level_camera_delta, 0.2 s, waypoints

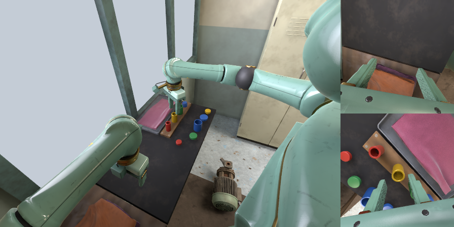R 1 498 617, -1 100 0, -56 0 83, 44. L -146 470 260, -15 99 8, 89 17 -43, 80. Base. Camera 1377, -3 65 76, 100 4 0

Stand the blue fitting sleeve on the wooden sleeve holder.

R529480488500500500512 L500500500500500500500 B500500500
